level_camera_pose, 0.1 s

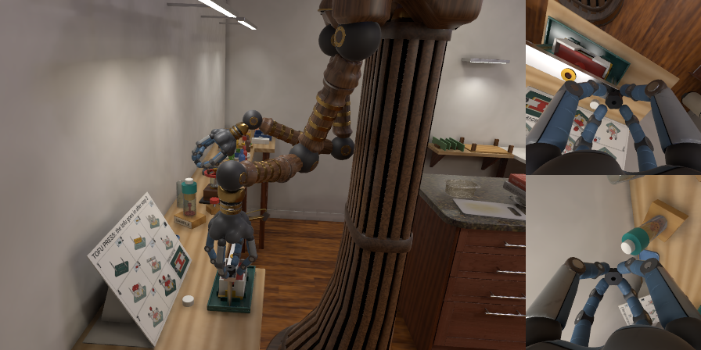R -248 470 1509, -77 62 -14, 39 28 -88, 28, tips 0 -23 178, 23 0 178, 0 25 178, -24 0 178. L -70 613 947, 0 100 1, 94 0 -33, 41, tips 0 31 179, 31 0 179, 0 -30 179, -31 0 179. Base. Camera 1659, 1 33 95, 100 -4 0
R438618627423562486539528412028t500500500i500500500m500500500r500500500 L483653487500600501594500467041t500500500i500500500m500500500r500500500 B500500500

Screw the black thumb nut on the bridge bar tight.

R438617627423562486539528412013t500507497i492500496m500488494r509501496 L483653487500600500599500512041i500500501
